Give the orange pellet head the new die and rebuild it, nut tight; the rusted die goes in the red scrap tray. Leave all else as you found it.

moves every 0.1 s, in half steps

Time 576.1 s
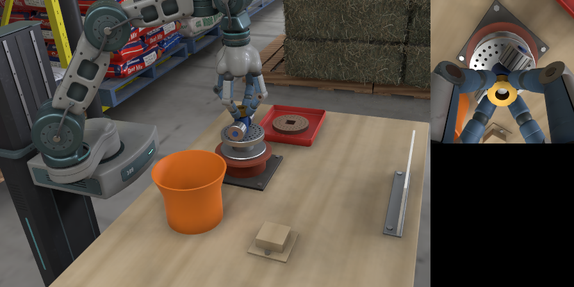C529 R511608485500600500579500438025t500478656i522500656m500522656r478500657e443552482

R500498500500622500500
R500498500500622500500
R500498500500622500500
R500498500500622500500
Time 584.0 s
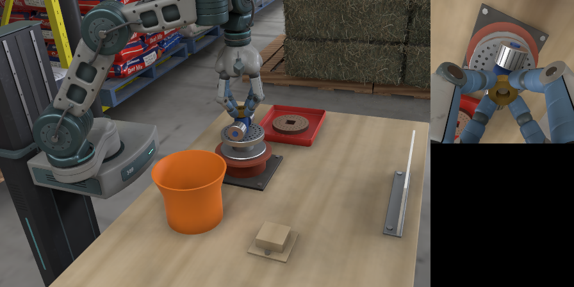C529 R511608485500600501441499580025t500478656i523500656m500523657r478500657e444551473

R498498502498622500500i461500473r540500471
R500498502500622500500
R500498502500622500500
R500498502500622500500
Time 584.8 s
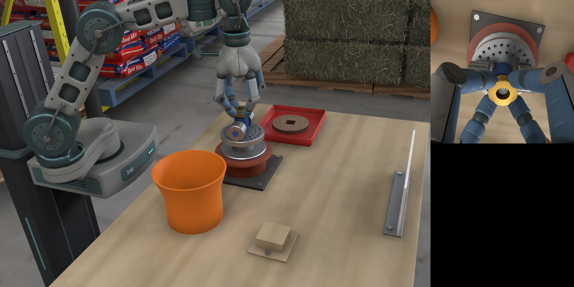C529 R511608485500600500591500541025t500479657i523500656m500523657r478500657e440552479

R502498502500620500500
R502498502500622500500
R502498502500622500500
R502498500500622500500
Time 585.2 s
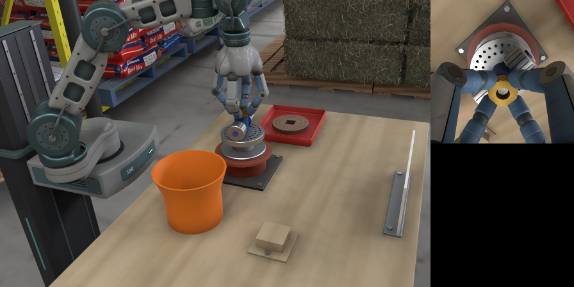C529 R511608486500600500589501455025t500478657i523500656m500523657r478500657e442552482

R502498500500622500500
R502498500500622500500
R502498500500622500500
R502498500498622500500
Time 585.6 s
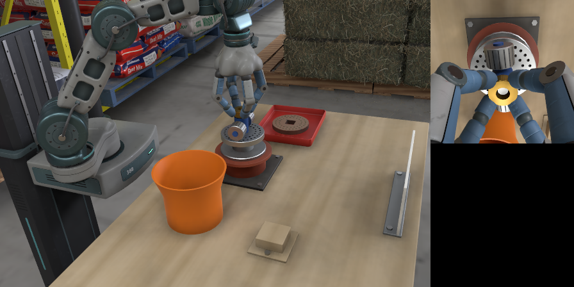C529 R511608486500600501521501402025t500479657i523500656m500523657r478500657e446552484

R502498500498622500500
R500498500500622500500e512498504
R500500500500622500500e502500500
R500498500500622500500e500502500
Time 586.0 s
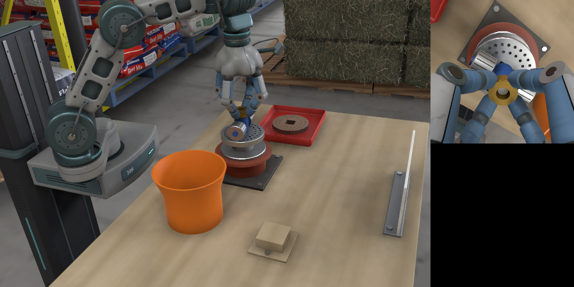C529 R511608486500600500436500423025t500479657i523500656m500523657r478500657e449552485

R500498500500622500500e500500500
R500498500500622500500e500502500
R498498500500622500500e500500500
R498498500500622500500e500498500
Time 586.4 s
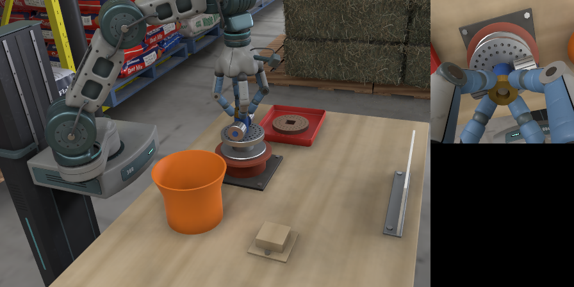C529 R511608486500600500400500501025t500478657i523500656m500523656r478500657e449552485

R498498500500616500500
R498498500500578500500e508498503
Rt500528484i461500472
R498498500500506500500
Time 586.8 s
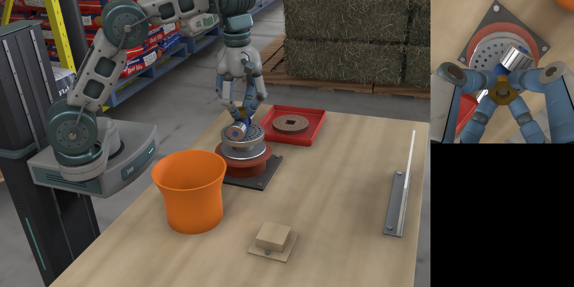C529 R511608486500600500417500555025t500478657i523500656m500523657r478500657e450552486

hold
Rt500523488i467500479m499466478r534500478
Rt500509496i487500493m500486493r514500493
R498498502498496500500t500499500i501500500m500501500r499500500
Rt500497500i503500500m500503500r497500500
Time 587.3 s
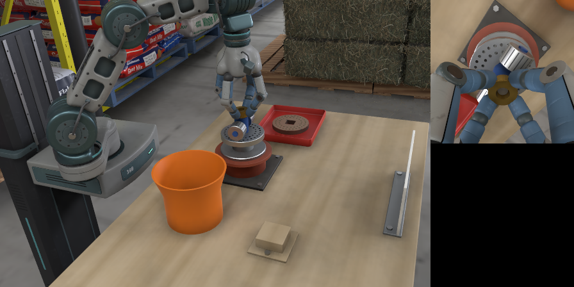C529 R511608486500600500416500555028t500477657i524500656m500524657r477500657e450552486

R498500500500492500500t500496500i504500500m500504500r496500500
R500500500500454502500t500493500i507500500m500507500r493500500
R500500500500410500500t500493500m500505501r493500500
R500500500500386500500t500496500i503500500r496500500
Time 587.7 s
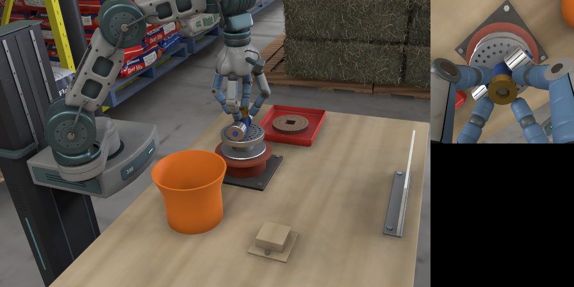C529 R511608486500600500403500525041t500470657i531500657m500530657r470500657e448552485

R498498500500380500500i501500501
R500498500500378500500
R500500500502378500500
R500498498502378498500
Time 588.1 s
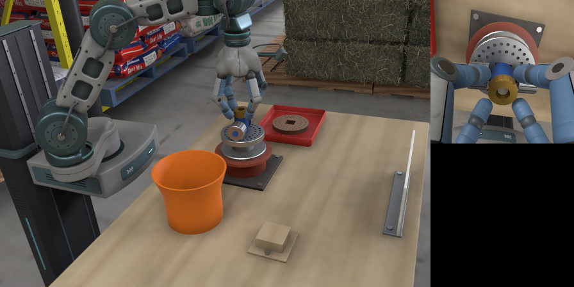C529 R511609486499600500420499440044t500468657i532500657m500531658r469500657e444552483

R500498498502378498500
R500498500500380498500
R502498500500380500500
R502498500500378500500
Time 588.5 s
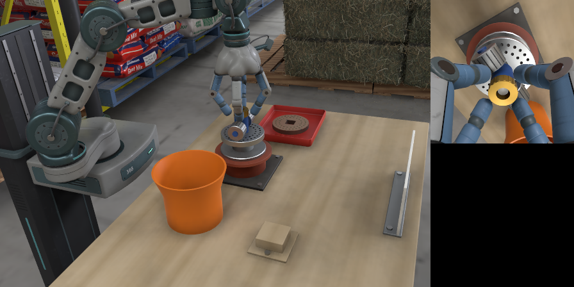C529 R511609486500600499497499400044t500468657i532500658m500531658r469500657e441551481

R502498498502378500500e493498479
R500498498502378500500
R500496500502378500500
R500500500500380500500
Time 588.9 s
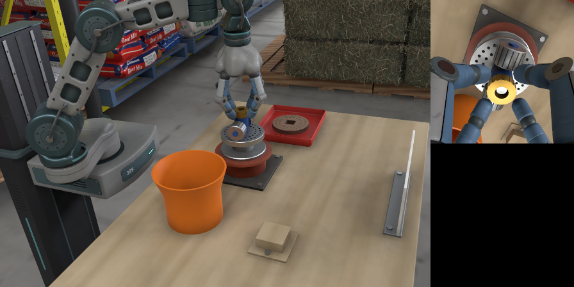C529 R511608486500600500577500436044t500468657i532500658m500531658r469500657e440551477

R498504500500380500500
R500504500500378500500
R500502502502378500500
R500502502502378500500
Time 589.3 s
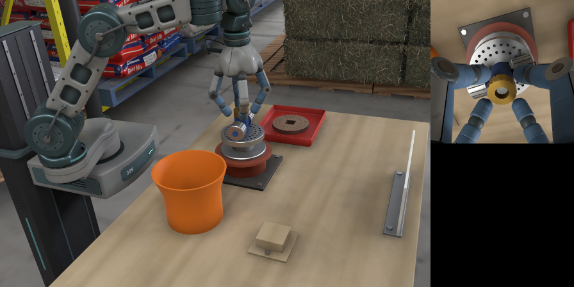C529 R511608486500600500598500520044t500468657i532500658m500531658r469500657e442552475

R500500500500378500500
R500500500500378500500
R500502500500380500500
R500502500500380500500
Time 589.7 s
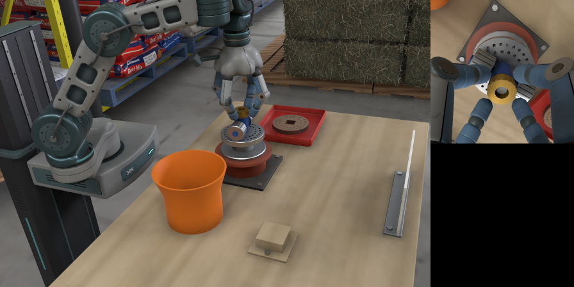C529 R511608486501600500546500589044t500468657i532500658m500531658r469500657e446552472

R498500500500378502500
R500500500500378502500e521498497
R500502500500378500500e510500497
R498500500500378500500e506502499
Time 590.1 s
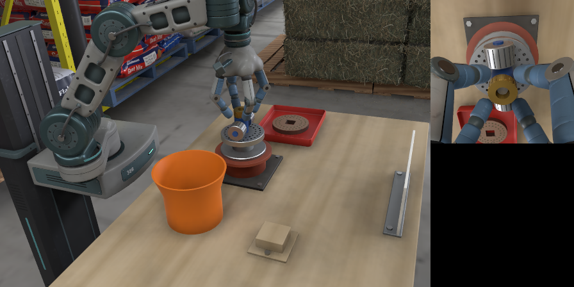C529 R511609486500600500459500591044t500468657i532500658m500531658r469500657e450552471

R500500500498384500500e500498502
R502500502500424500500
R500500502500470500500
hold
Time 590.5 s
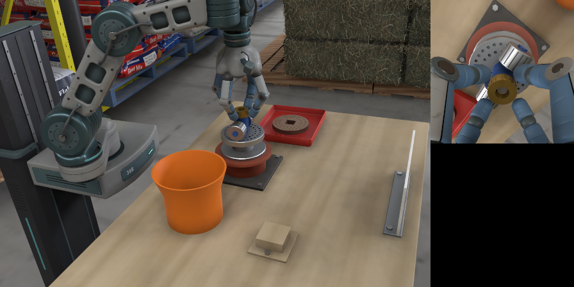C529 R511608486500600500416500555044t500468657i532500658m500531658r469500657e451552472

hold
hold
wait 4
Rt500504500i495500500m500494500r504500500
R500500500500502500500
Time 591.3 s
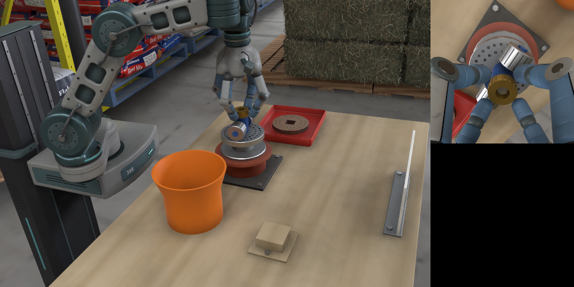C529 R511609486500600500417500555041t500469657i531500658m500530658r470500657e451552472

Rt500504500i495500500m500494500r504500500
R500500500500502500500t500504500i495500500m500494500r504500500
R500500500500502500500t500504500i495500500m500494500r504500500
R500500500500502500500t500504501i495500500m500499500r504500501
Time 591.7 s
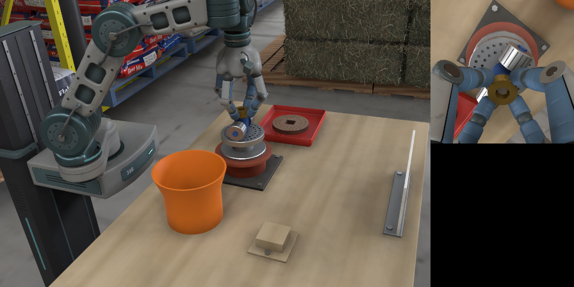C529 R511609486500600500418500557030t500475657i525500658m500524658r475500657e451552472

R500500500500502500500t500499500i500500499m500500499r504500500
R500502500500510500500t500501500i497500499m500496499r501500500
R500502500500544500500t500512494i481500491m500479490r517500492
R500500500500582500500t500521489i468500482m500467481r529500483
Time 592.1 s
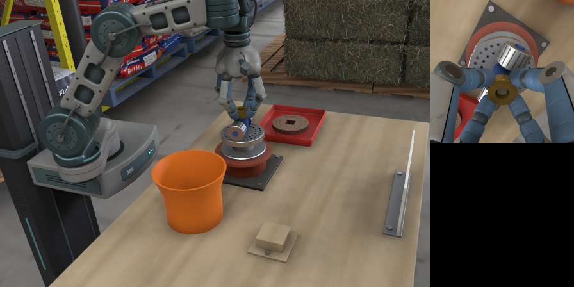C529 R511609486500600500426500567027t500476657i524500658m500523658r477500657e450552472

R500500500500604500500t500523487i465500478m500464477r532500479
R500498500500610500500t500525486i462500475m500462474r535500476
R500498500500612500500t500527485i459500472m500458471r538500473
R500498500498612498500t500528483i458500469m500457468r540500471
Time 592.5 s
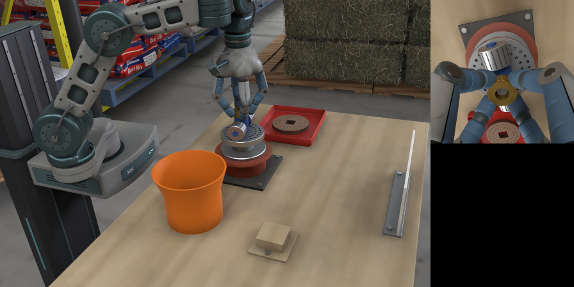C529 R511609486499600500496499600025t500477656i523500657m500521657r478500657e446552473

R498498500498612498500
R498498500500612500500
R500498500500612500500
R498498500500612500500
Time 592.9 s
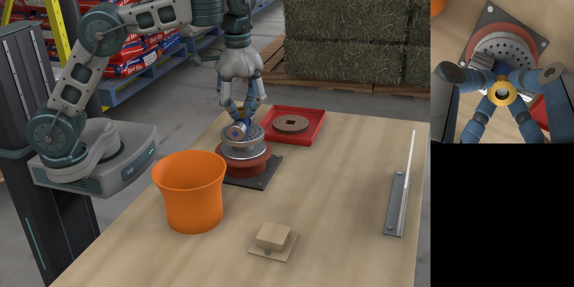C529 R511609486500600500571500571025t500477656i522500657m500521657r478500657e442552475

R498498502500612500500
R500498502500612500500
R500498502500612500500e495506520
R500498502500612500500
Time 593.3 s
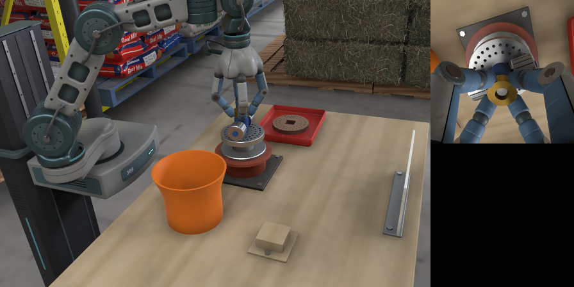C529 R511609485500600500600500496025t500477656i522500657m500521657r478500657e439552478

R500498502500612502500
R500498502500612500500
R500498502500612500500
R500498502500612500500
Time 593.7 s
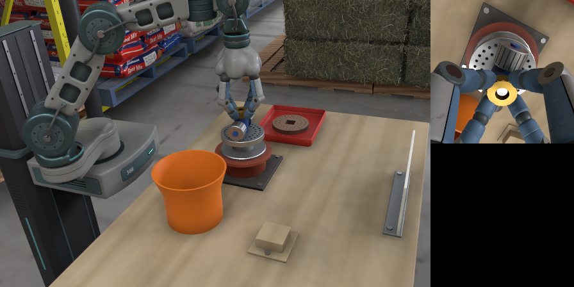C529 R511609485500600500564500423025t500477656i522500657m500521657r478500657e440553481

R500498502500612500500
R500498502500612500500
R500498502500612500500
R500498502500614500500
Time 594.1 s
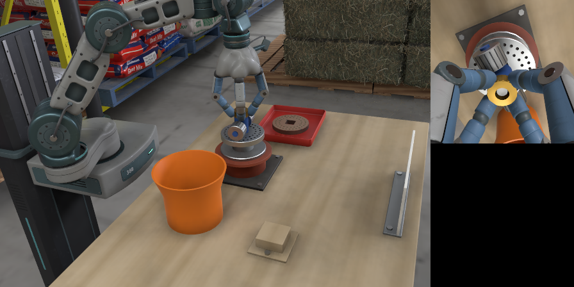C529 R511609485500600500487500401025t500477656i522500657m500521657r478500657e443553483

R502498502500614500500
R502498500500612500500
R502498500500612500500
R502498500500612500500e518496505
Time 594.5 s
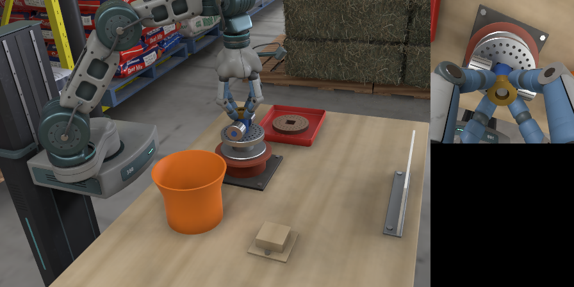C529 R511609486500600500419500441025t500477656i522500657m500521657r478500657e448553485

R502498500500604500500
R500498500500594500500e504498501
R500498500500588500500e500498500
R500498500500590500500t500527484i458500470m501456468r541500470e504502501
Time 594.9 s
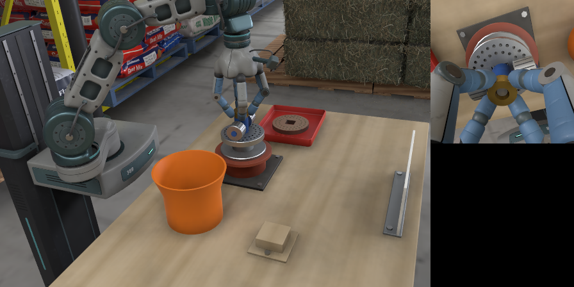C529 R511609486500600500400500502026t500477656i523500657m500523658r477500657e449553485

R500498500500594500500
R503498494500588498500i455500468m501459470r538500472e510502501
R499498492502558500500i453500467m501460470r534500474
R499498494i454500467m501459470
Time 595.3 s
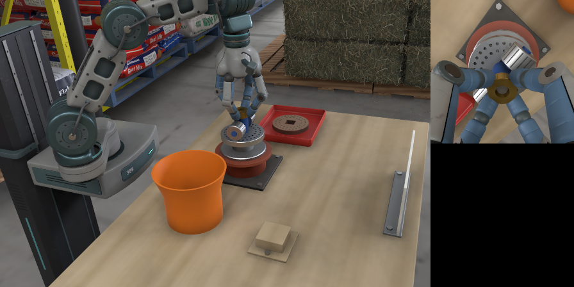C529 R511609486500600500414500552025t500476656i524500658m500520657r480500656e450553486

Rm501460470r537500472
Rm502459470
R501500496t500522489i465500478m501468480r530500481
Rt500508497i487500495m501488495r511500495
R501498496498504500500t500499500i501500500m500501500r499500500
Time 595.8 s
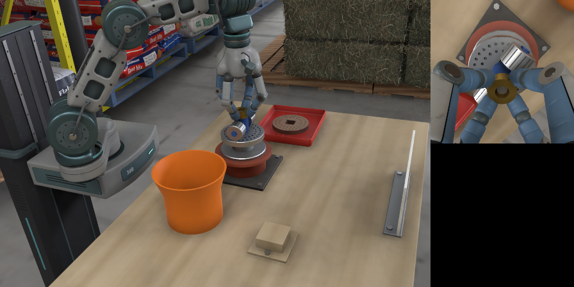C529 R511609486500600501415499553027t500475657i525500658m500521658r479500656e450553486

Rt500497500i503500500m500503500r497500500
R501496496500496500500t500495499i505500499m500504499r496500499
R500482498500462500500t500482500i518500499m500520499r482500500
R500464498500426500500t500472500i527500499m500535497r467500499
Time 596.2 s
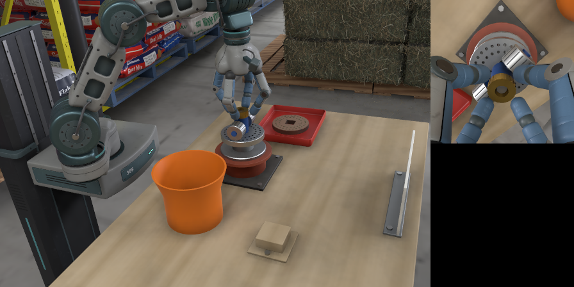C529 R511606485500600500407500537052t500463657i536500658m500534658r467500657e449551485

R493452491500410500500t500466501i534500500m500538499r461500500
R487450480500408500500t500464501i536500500m500537500r462500500e449450475
R473464462500408498500t500464500i538500499m500536500r464500500
R458482443500404498500t500475500i532500499m500530500r471500500
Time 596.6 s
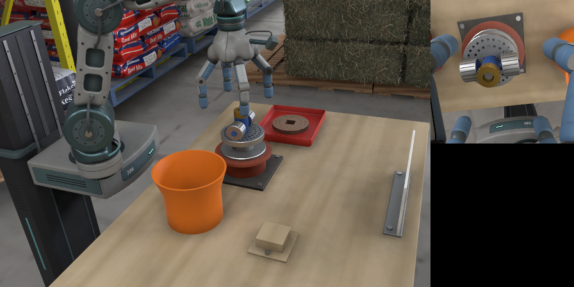C529 R507598480500600500405500470145t500416658i580500658m500581658r420500658e440542480

R450498428500402500500t500486499i520500499
R446512422500404500500t500494500
R447520420500432500500m500502500r497500500
R443520419502468500500t500499500e454532485
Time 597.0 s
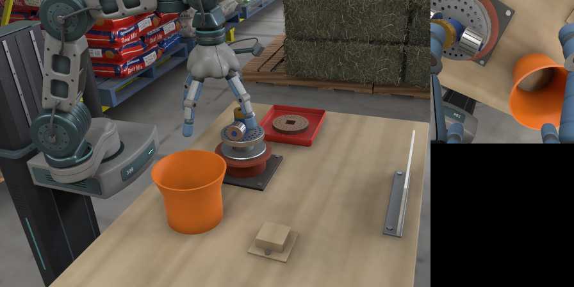C529 R495601463500600499437499422160t500406658i594500657m500594657r407500657e427543473

R444520421502490500500
R444522423500496500500
R448520422500472498500
R454520429500440500500
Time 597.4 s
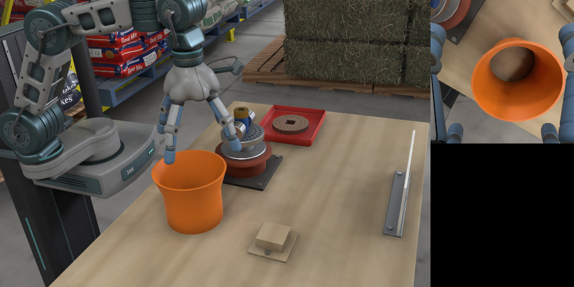C529 R485606447500600500451500413160t500406658i594500657m500594657r406500657e419548471

R463524448500430500500
R480528469500436500500
R492522487500460500500
R497508495500484500500
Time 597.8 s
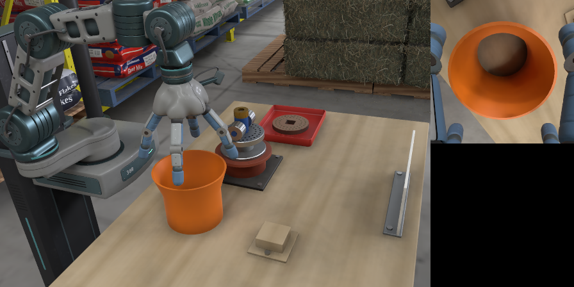C529 R481610441500600500488500401160t500406658i594500657m500594657r406500657e415549469

hold
hold
R500526500
R500548498
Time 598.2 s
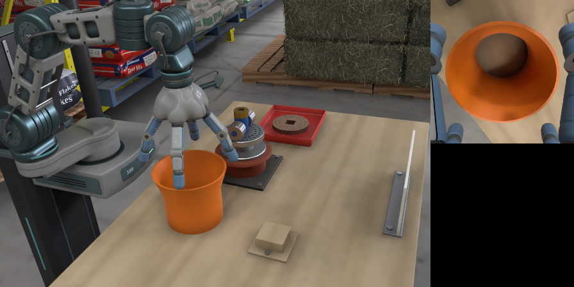C529 R481614441500600500488500401160t500406658i594500657m500594657r406500657e414549469

R498552498
R500540500
R500522500
R500508500
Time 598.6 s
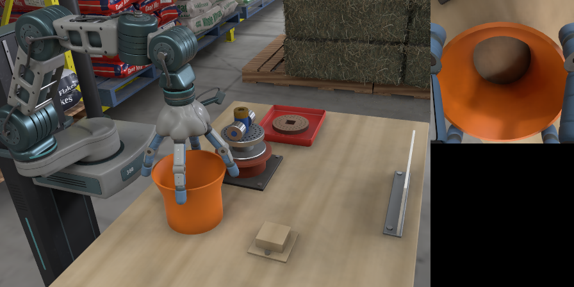C529 R481621440500600500488500401160t500406658i594500657m500594657r406500657e415550469

hold
hold
Rt500505500i495500500m500495500r505500500
hold
Ri495500500m500495500r505500500
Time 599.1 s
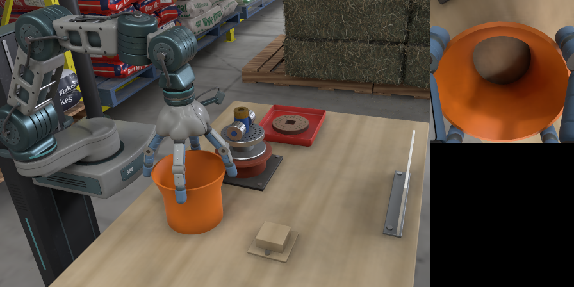C529 R481621441500600500488500401158t500411658i589500658m500589658r411500658e415550469

Rt500504500i496500500m500496500r505500500
Rt500504500i495500500m500496500r505500500
Rt500501500i499500500m500499500r501500500
Rt500512504i479500505m500479505r521500505
Rt500527505i458500505m500458505r542500505
R500498500t500538503i442500500m500443500r558500500
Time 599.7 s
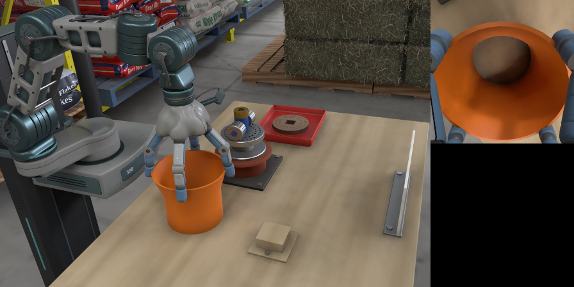C529 R481621441500600500488500401151t500415658i585500658m500585658r415500658e415550469

R500488500500494500500t500537503
R500472500500488500500m500443500
R500448500500482500500
R502428500500480500500
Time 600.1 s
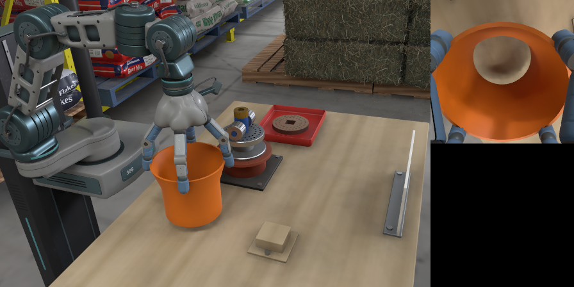C529 R480614440500600500498500400150t500415658i585500658m500585658r415500658e414549469

R504422503500480498500
R503424505500484500500e500480488
R503424507500484500500
R514416518500482500500
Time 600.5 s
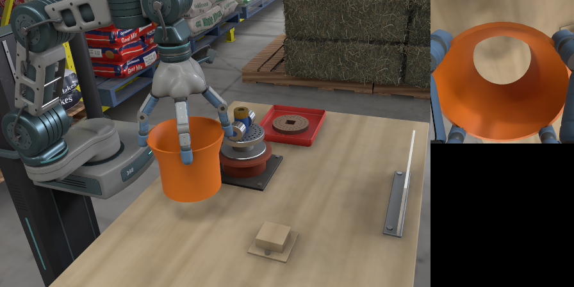C529 R481598441500600500511500401150t500415658i585500658m500585658r415500658e415545467

R525406538500480500500
R537410556500478500500e539474510
R547426567500478500500
R557444581500478502500
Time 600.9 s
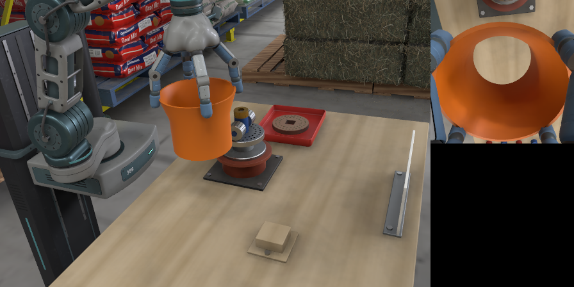C529 R490581454500600500526500403150t500415658i585500658m500585658r415500658e422541469

R556458587500478500500
R560472589500478500500
R564484592500476500500
R562490592500476500500
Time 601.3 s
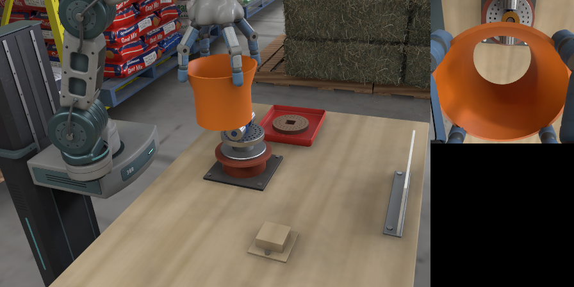C529 R502576473500600500542500409150t500415658i585500658m500585658r415500658e436542473

R557494585500478500500
R543498565500482500500
R530502545502484498500
R513500522502490498500
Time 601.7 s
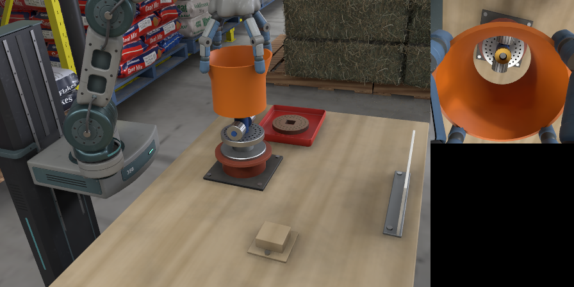C529 R511576485500600500554500416150t500415658i585500658m500585658r415500658e446544479

hold
hold
hold
hold
hold
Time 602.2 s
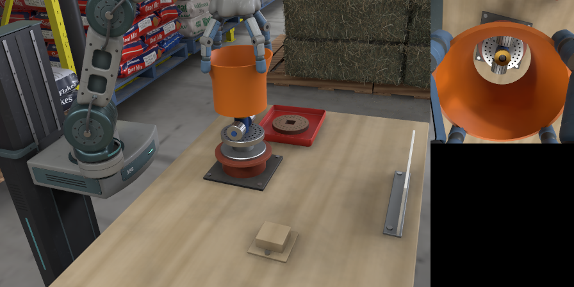C529 R511576486500600500554500416150t500415658i585500658m500585658r415500658e447544479

R500518500
R498542500
R498558498
R498562498
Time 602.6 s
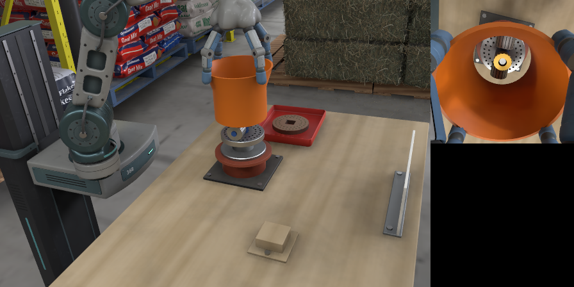C529 R511584485500600500554500416150t500415658i585500658m500585658r415500658e443543478

R500564500
R500564502
R498558500
R498550500
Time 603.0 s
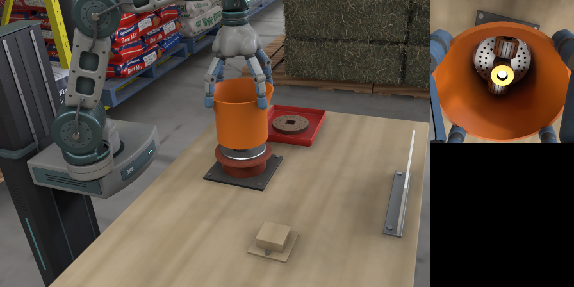C529 R511599485500600500554500416150t500415658i585500658m500585658r415500658e440544477

R498536500
R500522500
R500514500
R500512500
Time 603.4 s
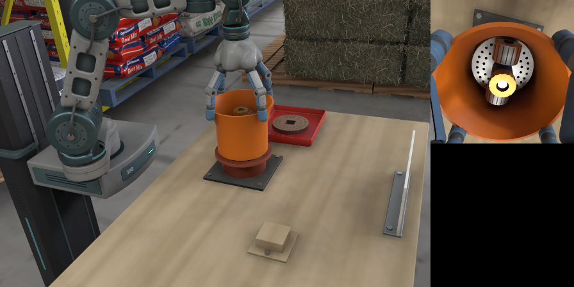C529 R511605485500600500554500416150t500415658i585500658m500585658r415500658e439544477

R498508500
hold
hold
R500500500
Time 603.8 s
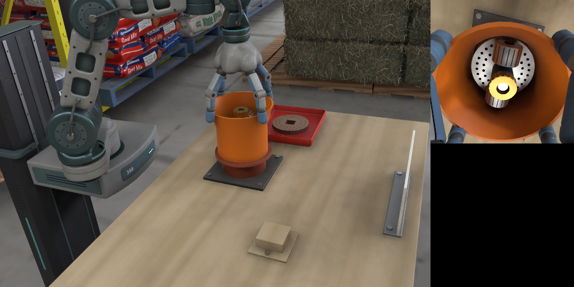C529 R511606486500600500554500416150t500415658i585500658m500585658r415500658e439544477

R500502500t500527504i457501503m500458503r543501503
Rt500509502i486500503m500486503r514500503
Rt500499500i501500500m500501500r499500500
Rt500497500i503500500m500503500r497500500
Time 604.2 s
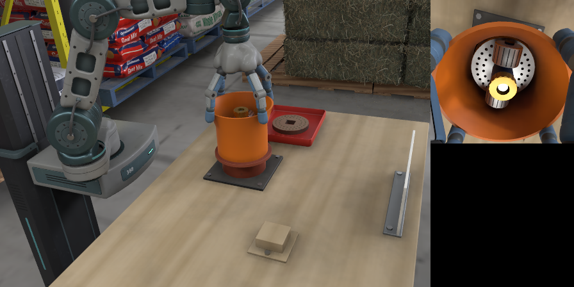C529 R511606486500600500554500416155t500413658i587500658m500587658r413500658e439544477

Rt500496501i504500501m500504501r496500501
Rt500494500i505500500m500505500r494500500
Rt500495500i505500500m500504500
Rt500498499i503500499m500503499
